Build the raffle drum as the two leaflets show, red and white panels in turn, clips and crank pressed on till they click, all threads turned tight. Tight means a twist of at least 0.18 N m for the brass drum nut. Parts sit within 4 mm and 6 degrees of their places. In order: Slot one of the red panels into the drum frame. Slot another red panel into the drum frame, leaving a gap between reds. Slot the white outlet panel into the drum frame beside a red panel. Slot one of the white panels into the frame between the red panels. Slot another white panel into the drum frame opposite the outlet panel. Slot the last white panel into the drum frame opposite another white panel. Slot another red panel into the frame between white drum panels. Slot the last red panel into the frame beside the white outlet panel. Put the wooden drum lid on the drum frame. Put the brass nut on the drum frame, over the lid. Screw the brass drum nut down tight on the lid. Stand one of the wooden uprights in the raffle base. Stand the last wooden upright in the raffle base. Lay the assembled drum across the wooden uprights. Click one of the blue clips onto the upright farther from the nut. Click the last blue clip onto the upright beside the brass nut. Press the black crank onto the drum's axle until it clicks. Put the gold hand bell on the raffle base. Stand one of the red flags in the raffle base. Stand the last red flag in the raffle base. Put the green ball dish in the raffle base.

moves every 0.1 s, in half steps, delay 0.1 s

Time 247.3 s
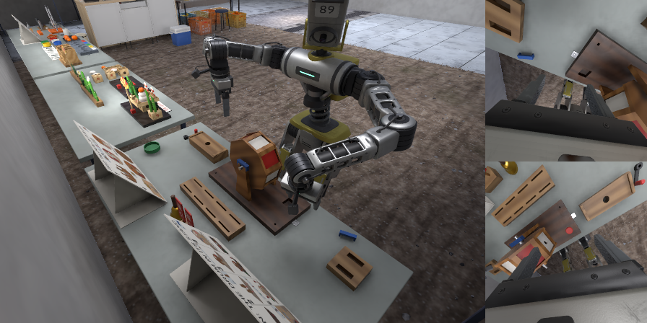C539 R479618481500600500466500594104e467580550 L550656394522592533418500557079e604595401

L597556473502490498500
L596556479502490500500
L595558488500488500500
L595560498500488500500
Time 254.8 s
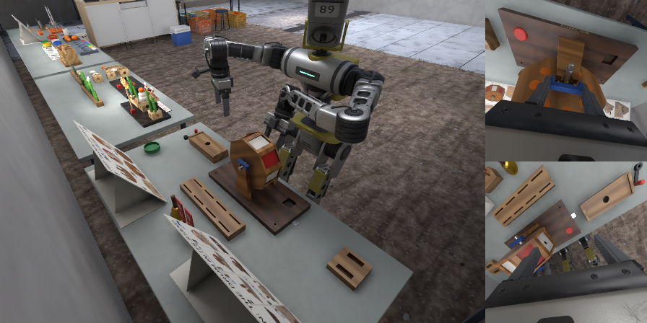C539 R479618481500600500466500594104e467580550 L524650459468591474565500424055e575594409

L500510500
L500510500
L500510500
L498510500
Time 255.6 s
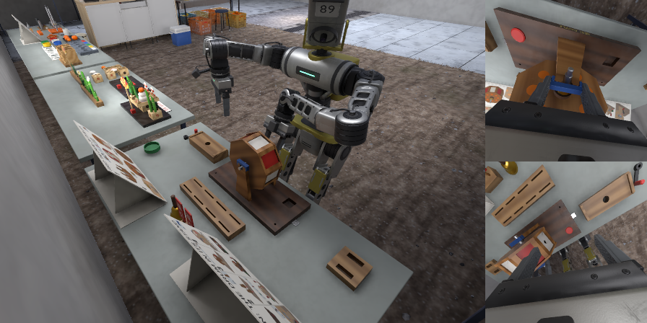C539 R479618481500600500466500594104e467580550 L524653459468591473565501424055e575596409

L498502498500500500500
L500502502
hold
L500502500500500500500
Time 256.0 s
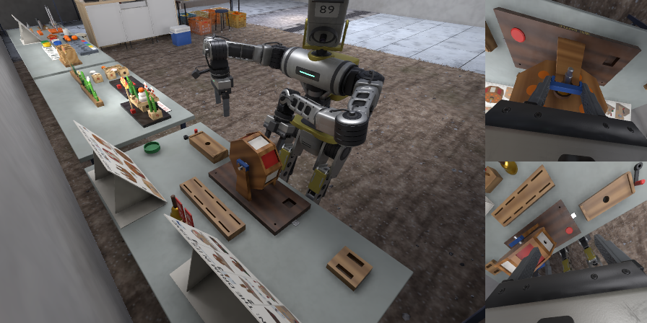C539 R479618481500600500466500594104e467580550 L524653459468591473565500424055e575596410

L500502500
hold
R500500500500500500488 L500502500500500500515
R488512514500510500500 L502502502
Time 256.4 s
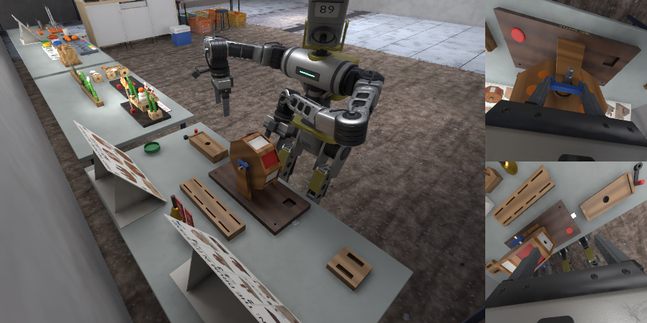C539 R479618481500600500466500594104e467580550 L524653459468591473565500424056e575596410

R468530538500524500480
R450546561500536500500 L505486503502500498500
R440556573500544500491 L509464505504498497500
R434562578500548500500 L528444497513490492500
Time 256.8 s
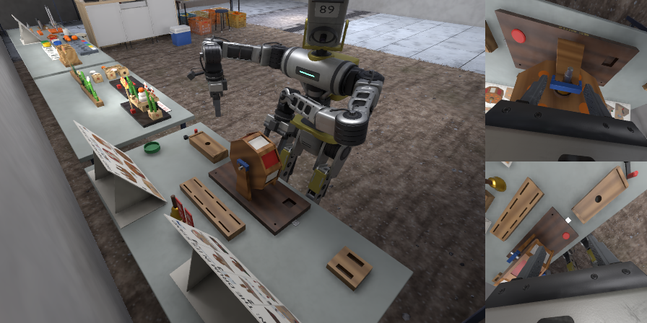C539 R471625490500600500486500599074e466583559 L525652459469591474565500424070e575596409

R435564580500548500491e508524582 L551432489523478482500
R435564580500548500500 L572432480530470475500
R435562580500548500491 L585440473535464468500e584476469
R435564580500548500500 L577456475531468470500
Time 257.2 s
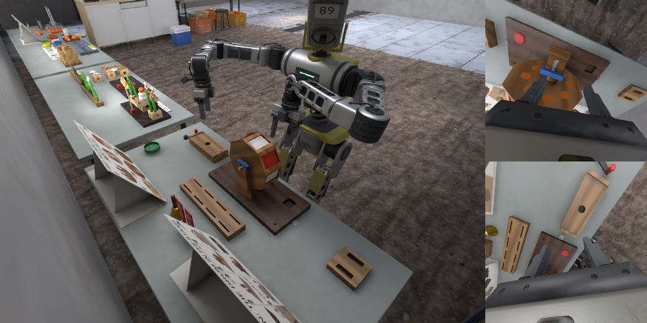C539 R457639507500600499522501598056e467590577 L537638456485598487577503436070e584591405

R434566578500548500494 L556476482523476478500
R434568578500550500500 L533492490512486486500
R434566578500548500500
R436568578500548500500
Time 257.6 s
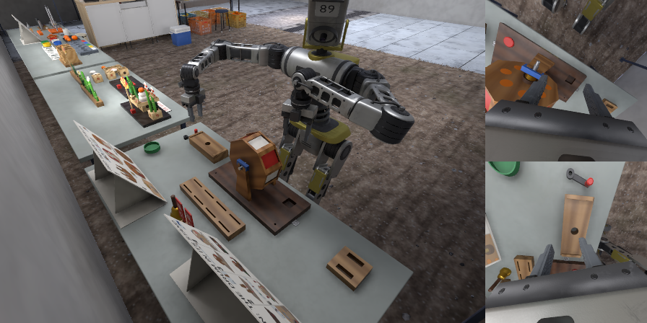C539 R442653524500600499556500583049e470594589 L547633453500600500586500449070e597589402

R436568578500548500500 L500500498500500498500
R438570576500548500500
R439574571500548502500
R448576562502544502500
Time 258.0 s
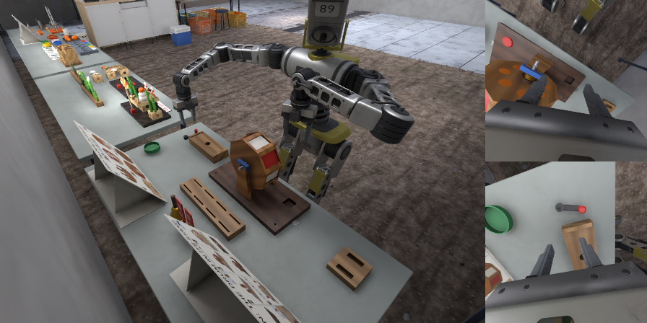C539 R428668541500600499582500558049e473598595 L547633453501600500586500449070e597589402

R460574550500536500500
R475560531500524500500
R488540514500514502500
R496520503
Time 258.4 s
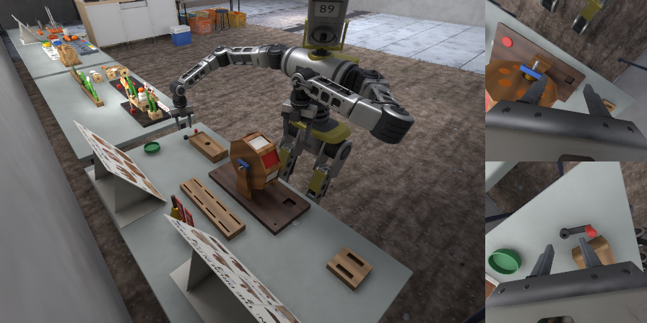C539 R421682550500600500593500537049e473603594 L547633453501600500586500449070e597589402

hold
hold
hold
hold
R500514500
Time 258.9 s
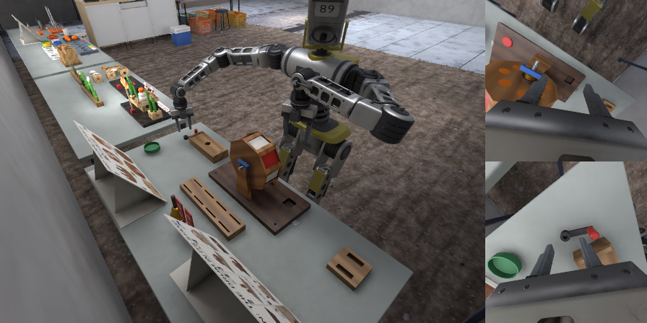C539 R420684550500600500593501536049e473604593 L547633453501600500586500449070e597589402

R500530498
R498542498e493510483
R498544500
R498538498500498500500
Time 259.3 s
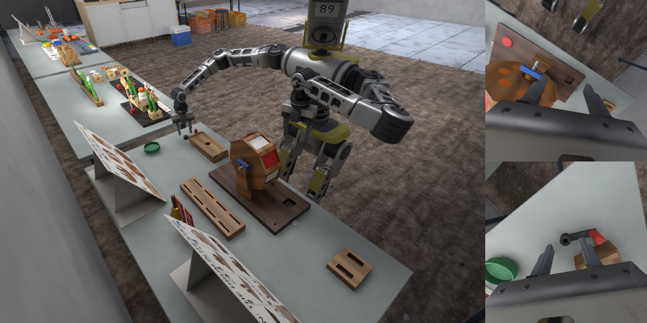C539 R420691550500600500593500536049e472606591 L547633453501600500586500449070e597589402

R500530500
R500518500
R498508500
hold
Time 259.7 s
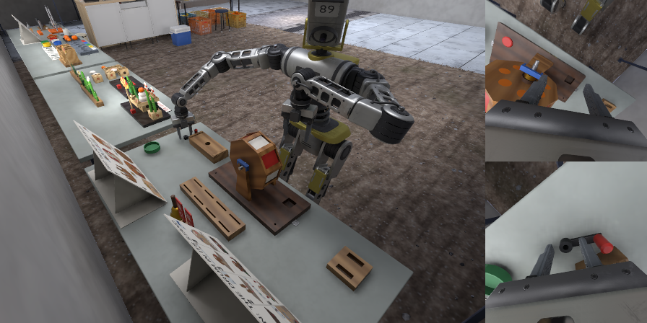C539 R420696550500600500593500537049e472608588 L547633453501600500586500449070e597589402

R500502500
R500502500500500500460
R500502500500500500460
R500502500500500500467
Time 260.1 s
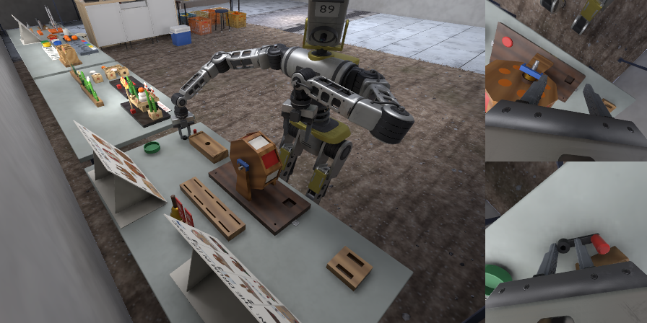C539 R420696550500600500593500537023e471608588 L547633453501600500586500449070e597589402

hold
R500502500
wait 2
R504472497
R509440492
R519414480
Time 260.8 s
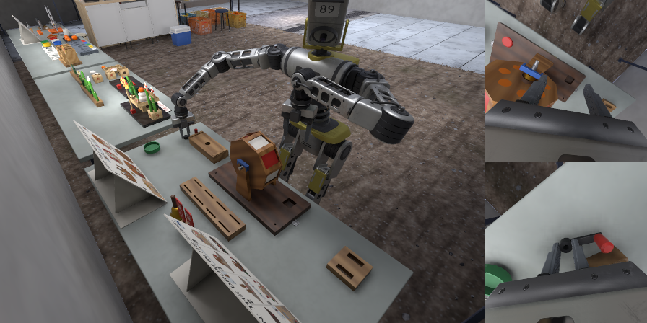C539 R420694549500600500593500537023e472607589 L547633453501600500586500449070e597589402

R533404468
R548408451
R562424437
R574446424e492482489
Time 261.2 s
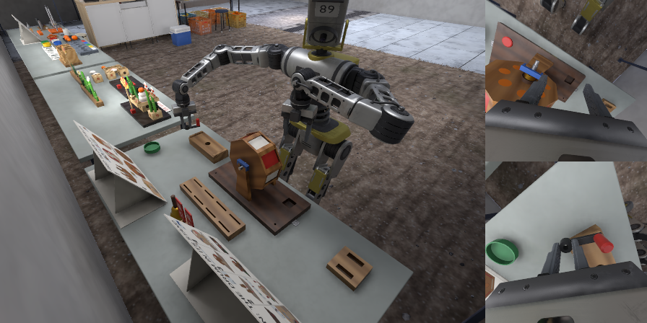C539 R427675543499600500593501537023e473601595 L547633453501600500586500449070e597589402

R579466419
R579490419
R573510427
R552522446
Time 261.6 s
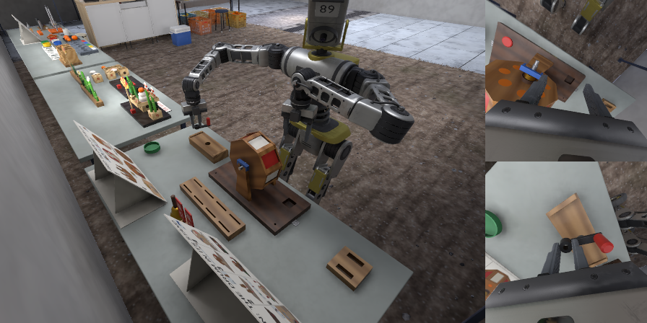C539 R444667526499600500593501537023e472599592 L547633453501600500586500449070e597589402

R531522468
R514514487
hold
hold
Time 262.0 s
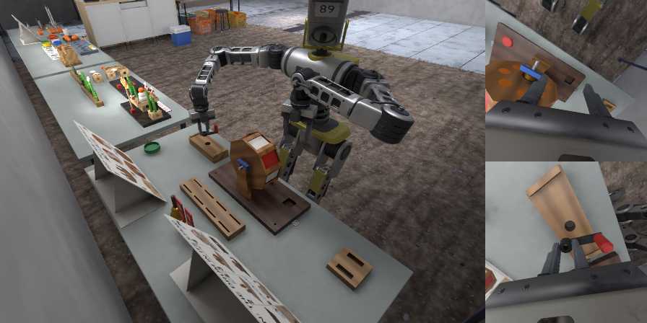C539 R452671518500600500593500537023e470601587 L547633453501600500586500449070e597589402

B500500499
B500500489
B500500472
L498500502 B500500455
R498500502 B500500445
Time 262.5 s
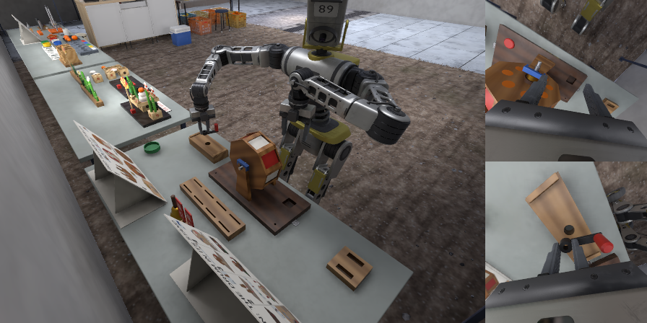C539 R452671523500600500594500533023e472601591 L545633454501600500584500446070e592589401

R500500502 B500500443
B500500451
B500500466
B499500484
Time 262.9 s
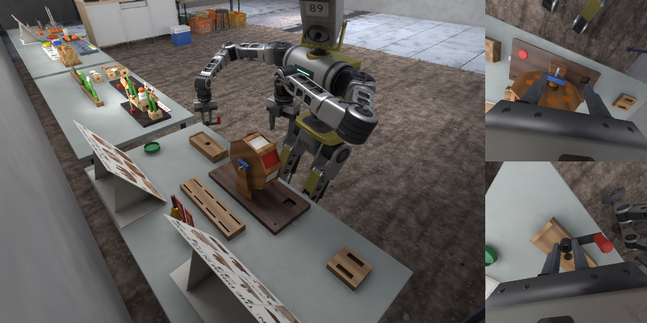C539 R453671545500600500598500518023e484601609 L534633462501600500574500433070e572589402

R500500498 B491500488
B478501476
B462502457
B451502443
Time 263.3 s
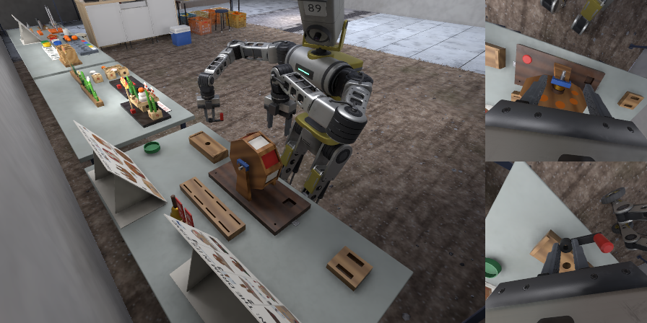C539 R458671554500600500599500512023e493601616 L533633466501600500570499429070e568589405

R503498504 B446502437
B448503438
B454503446
B466502460
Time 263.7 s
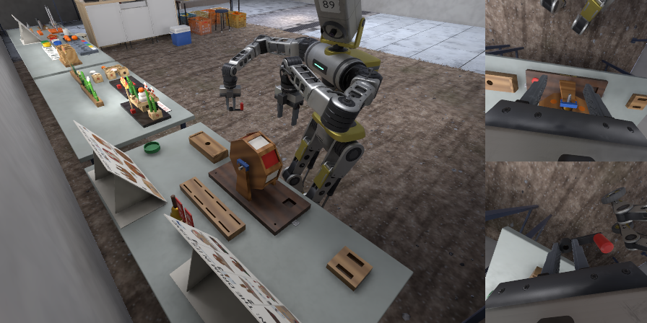C539 R485671585500600500600500494023e531601639 L544633485501600500557499418070e567589418

B481500478
R495502497
L495502497
hold
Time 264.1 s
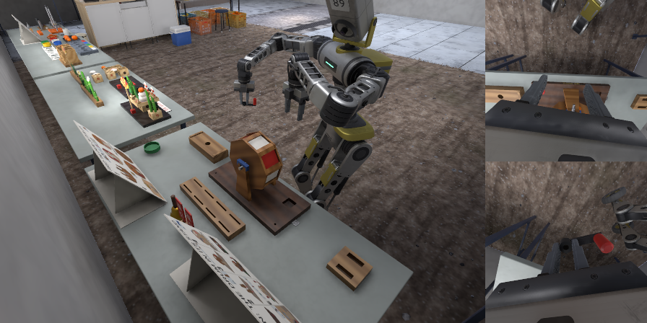C539 R500671597499600500599501486023e549601647 L551633493500600500550500413070e568589424

L502500500
hold
R500500500
hold
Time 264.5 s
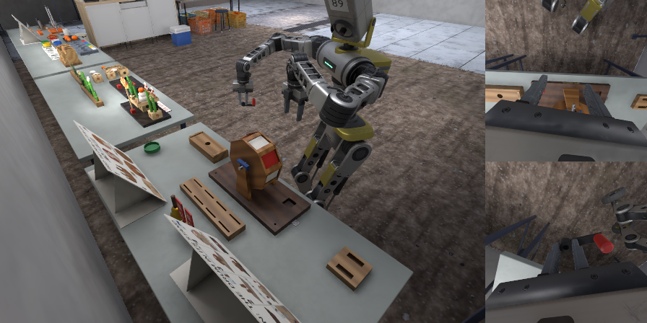C539 R499671596500600500599500486023e548601647 L550633492501600500550500413070e568589423

hold
R508496478504482510500 L483484485502520500488
R516494453508464521500 L466470467502542498478
R521490433511452529500 L451464452504556497500
R526488425514444532500 L441464443504566497492
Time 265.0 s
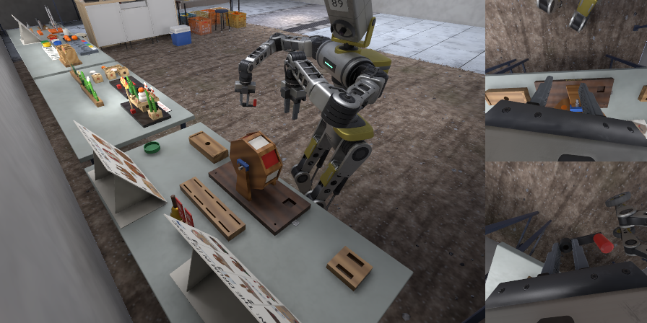C539 R501670591492600502600508499023e548601646 L547630489501600501537500407048e570589422

R527488418518442533500 L432468437504570499500e520488486
R528488416520442533500 L430474435504570499491e515482491
R526486416522444533500 L430480433504570499500e508484497
R526486416524444532500 L430482433504572501491e500484502
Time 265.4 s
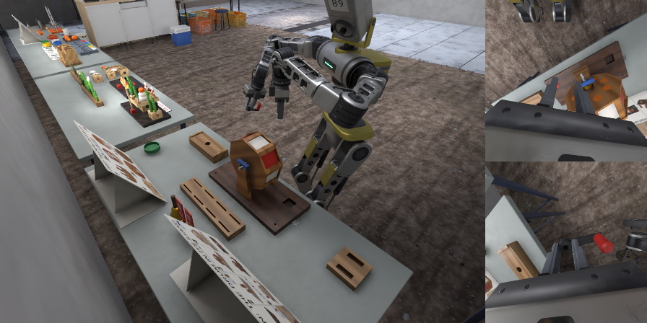C539 R507668574466594505586529542023e542602640 L533623475504600503488503401031e574587419

R528486414526444534500 L429486431506572501500e495488505
R528486414528446534500 L429490431506572501492e488490510
R528486414530448533500 L427492431506572501500e482490515
R527484412532448533500 L428496433505570503494e475490521
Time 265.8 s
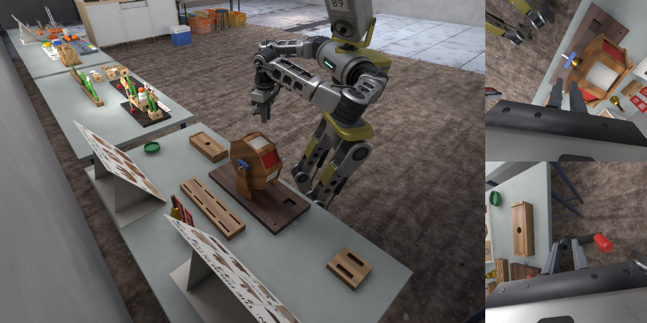C539 R513665556442581503552535578023e530605624 L518620460506600505440508421014e573585420

R529484412532448535500 L428502433505570503500
R529486412534450535500e473492369 L427506431507570503494
R529486410535452537500 L430514433509572503500
R529484408535452537500 L434524434507572503500
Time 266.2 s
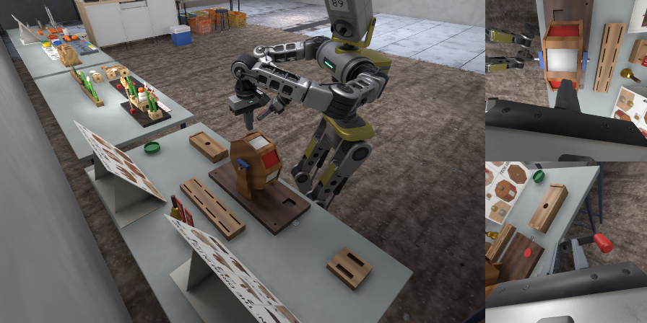C539 R520661537423564494510521597023e522605597 L503619445508599507408511461000e566583425

R531484407535452537500 L445540442507570505500
R531484407537454536500 L457554453509570505500
R531486407537456538500 L476570466509572505500
R531488407537456540500 L488584480509572505500
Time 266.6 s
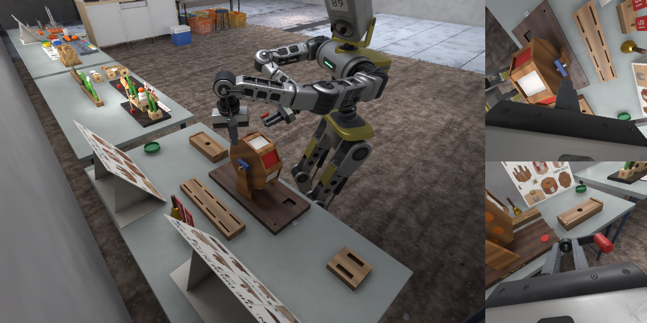C539 R526658517412543479473492596023e524602570 L492627432511599510401509512000e556585436

R533488407538458542500e538496414 L497590492509570505500
R532488405536460543500e532516440 L501590504509568505500
R528490406536460545500e531526454 L506578509509558505500
R526490406536462546500e526520463 L508564513507544505500
